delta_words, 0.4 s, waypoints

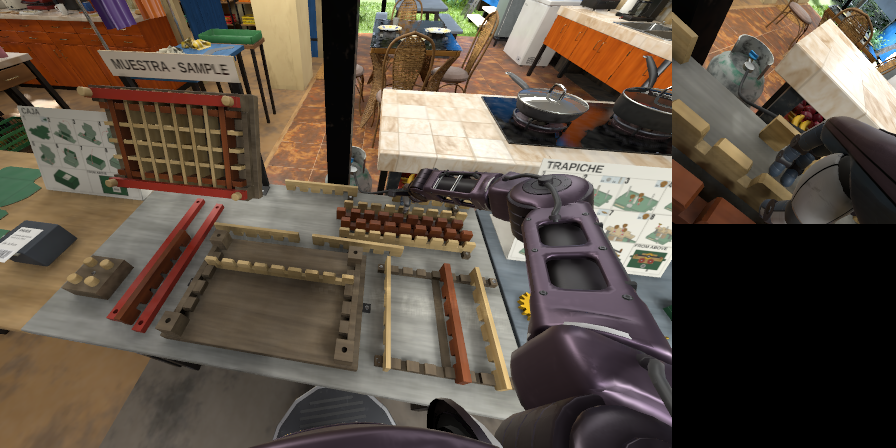R 225 555 542, 0 100 -1, 15 0 99, 19, tips 12 24 105, 20 55 106, 6 55 105, -8 34 55, -18 33 50. Base. Camera 608, 0 76 64, 100 0 0

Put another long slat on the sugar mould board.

R down 4 tipaway 0 close 1t500500500i500500500m500500500r500499499l500500500 B500500500
